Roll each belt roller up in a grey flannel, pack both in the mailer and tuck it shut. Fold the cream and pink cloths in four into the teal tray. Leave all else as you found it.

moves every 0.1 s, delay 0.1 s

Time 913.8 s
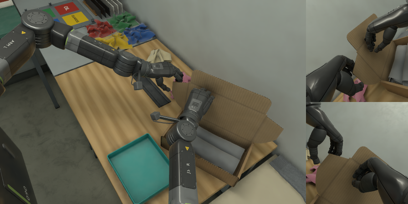C549 R542663394532571563532429563004t515537625i521556626m504556625r487557622l473559610e513649269 L520666414542591508412542481030t515476624i521431625m504431625r487430622l472429609e405608422

hold
hold
Rm499501501
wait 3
Rm500501500
Li501500500
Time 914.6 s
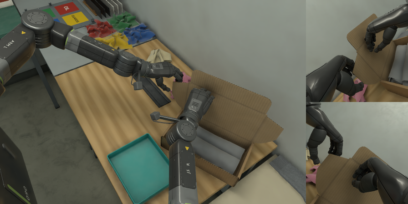C549 R542663394532571563532429563004t515537625i521556626m503556626r487557622l473559610e513649269 L520666414542591508412542481030t515476624i521431625m504431625r487430622l472429609e405608422

hold
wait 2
Rm501502500
hold
Li499500500
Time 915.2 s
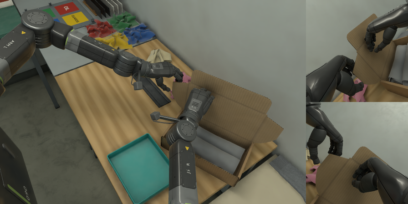C549 R542663394532571563532429563004t515537625i521556626m504556625r487557622l473559610e513649269 L520666414542591508412542481030t515476624i522431625m504431625r487430622l472429609e405608422

hold
hold
hold
Li500500501
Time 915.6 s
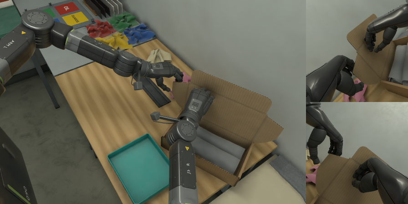C549 R542663394532571563532429563004t515537625i521556626m504557625r487557622l473559610e513649269 L520666414542591508412542481030t515476624i521431625m504431625r487430622l472429609e405608422

Rm499501501
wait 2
Li500501499
hold
Rm501500500 Li500501499
Rm501500500
Li501501500
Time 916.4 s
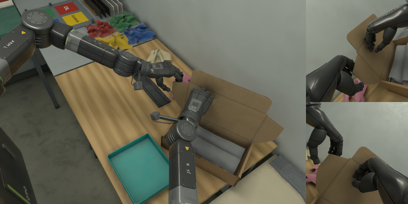C549 R542663394532571563532429563004t515537625i521556626m505557625r487557622l473559610e513649269 L520666414542591508412542481030t515476624i521431625m504431625r487430622l472429609e405608422

hold
Rm499500500
hold
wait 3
Li499500500
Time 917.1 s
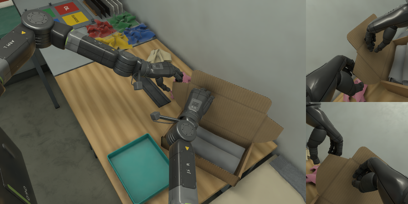C549 R542663394532571563532429563004t515537625i521556626m504556625r487557622l473559610e513649269 L520666414542591508412542481030t515476624i521431625m504431625r487430622l472429609e405608422

hold
hold
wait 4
Li501500500
Rm501500500
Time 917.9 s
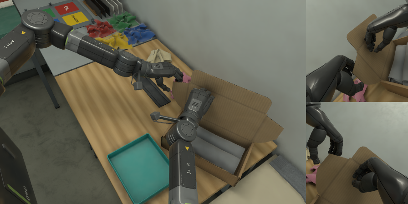C549 R542663394532571563532429563004t515537625i521556626m504556625r487557622l473559610e513649269 L520666414542591508412542481030t515476624i521431625m504431625r487430622l472429609e405608422

hold
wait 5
Rm499501501
hold
Rm499501500 Li499500501
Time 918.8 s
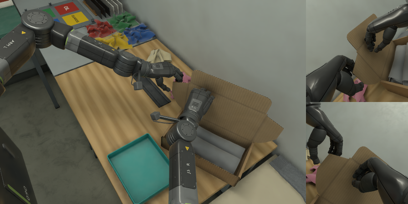C549 R542663394532571563532429563004t515537625i521556626m504556626r487557622l473559610e513649269 L520666414542591508412542481030t515476624i521431625m504431625r487430622l472429609e405608422

hold
hold
hold
Li500501499
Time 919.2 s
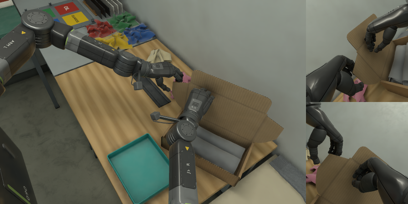C549 R542663394532571563532429563004t515537625i521556626m504556625r487557622l473559610e513649269 L520666414542591508412542481030t515476624i520430626m504431625r487430622l472429609e405608422

hold
hold
Li501500500
Li501500500
Rm501502501
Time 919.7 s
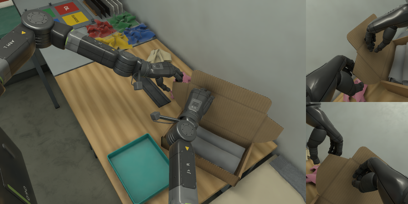C549 R542663394532571563532429563004t515537625i521556626m504556625r487557622l473559610e513649269 L520666414542591508412542481030t515476624i521431625m504431625r487430622l472429609e405608422

hold
hold
hold
hold
hold
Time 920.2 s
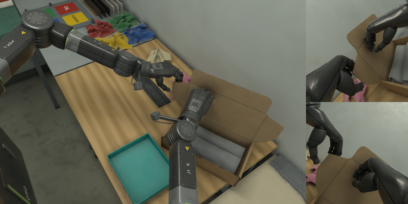C549 R542663394532571563532429563004t515537625i521556626m505557625r487557622l473559610e513649269 L520666414542591508412542481030t515476624i521431625m504431625r487430622l472429609e405608422

hold
Rm499501500
hold
hold
hold
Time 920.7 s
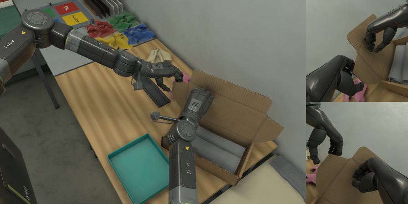C549 R542663394532571563532429563004t515537625i521556626m504557625r487557622l473559610e513649269 L520666414542591508412542481030t515476624i521431625m504431625r487430622l472429609e405608422

Li500499500
Rm500500501
hold
Li499500500
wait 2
Rm500500499 Li500501500
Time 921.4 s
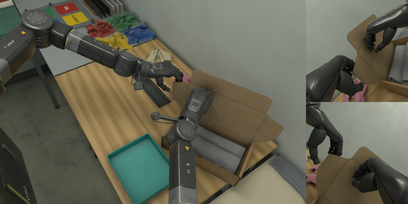C549 R542663394532571563532429563004t515537625i521556626m504557626r487557622l473559610e513649269 L520666414542591508412542481030t515476624i520430625m504431625r487430622l472429609e405608422

hold
hold
Li501500500
hold
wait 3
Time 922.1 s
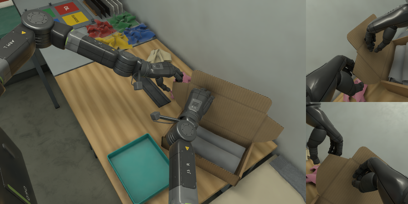C549 R542663394532571563532429563004t515537625i521556626m504556625r487557622l473559610e513649269 L520666414542591508412542481030t515476624i521430625m504431625r487430622l472429609e405608422

hold
hold
Rm500500501
Li500501500
hold
Rm501501500
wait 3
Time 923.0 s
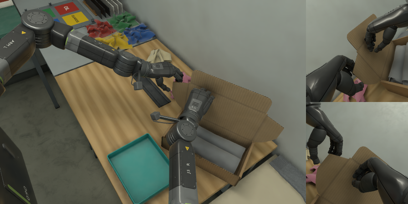C549 R542663394532571563532429563004t515537625i521556626m505556625r487557622l473559610e513649269 L520666414542591508412542481030t515476624i521431625m504431625r487430622l472429609e405608422

hold
Li499500500
Rm499501500
hold
hold
Li501500500
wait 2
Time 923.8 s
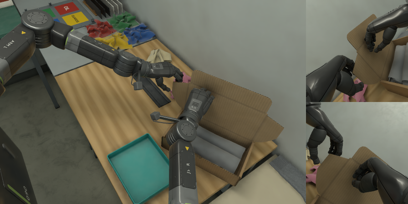C549 R542663394532571563532429563004t515537625i521556626m504556625r487557622l473559610e513649269 L520666414542591508412542481030t515476624i521431626m504431625r487430622l472429609e405608422

hold
hold
hold
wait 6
Rm500500501
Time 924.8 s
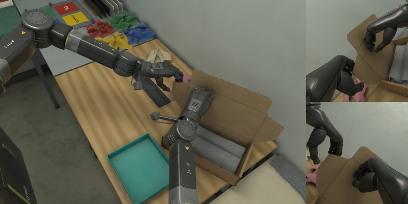C549 R542663394532571563532429563004t515537625i521556626m504556625r487557622l473559610e513649269 L520666414542591508412542481030t515476624i521431626m504431625r487430622l472429609e405608422

hold
hold
Li499500500
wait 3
Li501500500
Rm501501500
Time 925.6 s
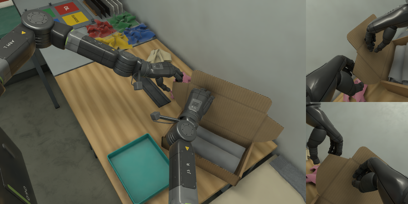C549 R542663394532571563532429563004t515537625i521556626m505556625r487557622l473559610e513649269 L520666414542591508412542481030t515476624i521431626m504431625r487430622l472429609e405608422

Rm501501499
hold
hold
hold
hold
Rm499501501
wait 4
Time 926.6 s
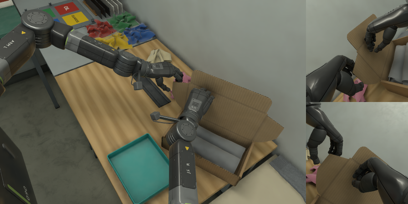C549 R542663394532571563532429563004t515537625i521556626m504557625r487557622l473559610e513649269 L520666414542591508412542481030t515476624i521430626m504431625r487430622l472429609e405608422

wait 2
Li500501499
hold
Rm499500500
hold
Rm500499500 Li500500501
Rm501500500
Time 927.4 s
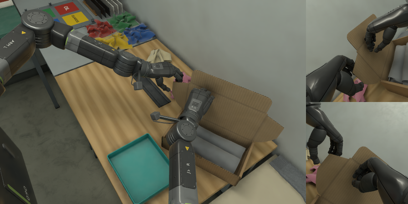C549 R542663394532571563532429563004t515537625i521556626m504556625r487557622l473559610e513649269 L520666414542591508412542481030t515476624i521431625m504431625r487430622l472429609e405608422

hold
hold
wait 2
Li499500500
hold
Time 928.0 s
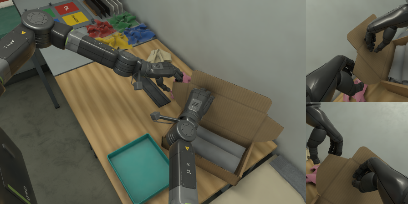C549 R542663394532571563532429563004t515537625i521556626m504556625r487557622l473559610e513649269 L520666414542591508412542481030t515476624i520431626m504431625r487430622l472429609e405608422

hold
Li501500500
hold
Rm500501501
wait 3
Rm499501500
hold
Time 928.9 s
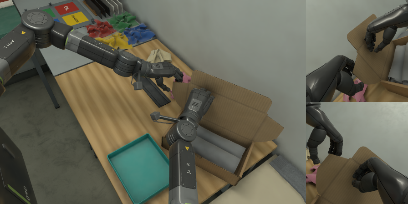C549 R542663394532571563532429563004t515537625i521556626m504556626r487557622l473559610e513649269 L520666414542591508412542481030t515476624i521431626m504431625r487430622l472429609e405608422

Li500500499
hold
Rm500501500
hold
Rm501501500 Li500500501
R499499497t500498500i500502500m501503500r500501500l500502500 L500497499t500501500i500499501l500499500
R498499494499500501500 L500494500499499501500
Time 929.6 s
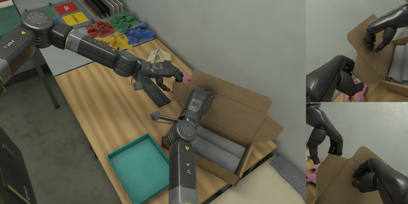C549 R542663394532571563532429563005t515537625i521556626m504557625r487557622l473559610e513649269 L520666414542591508412542481030t515476624i521430626m504431625r487430622l472428609e405608422

R496500490498500501500t500497500i500504500m500504500r500503500l500503500 L501490501497498502500i500499500m500499500r500499500l500498500
R495500487497501502500m500501500 L502486502496496503500
R495501485496501502500t500497500i500503500m500502500r500503500l500503500 L502484502495496503500t500501500i500499500m500498500r500498500
R496501484495501502500r500502500 L502484503494496504500
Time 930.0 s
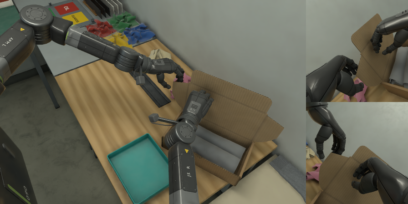C549 R540663389531574560534433565011t514534625i521560626m504560625r487560622l473563610e515647265 L521662415538592505411538475032t515477624i521429626m504429625r487429622l472427609e407602421

R498503482495501503500t501497500i500503500m500503500r500503500l500503500 L503485504493496503500t500502500i500499500l500499500
R500503479494501504500t501497500r500503500 L503485505492495503500m500499500r500499500
R502504476493501504500t500497500i500503500m500503500r500503500l500503500 L503487506491495503500t500502500i500498500m500499500r500499500l500498500
R504505473491501504500t500497500i500503500m500503500r500503500l500503500 L503486507490495502500m500499500r500499500e505488496
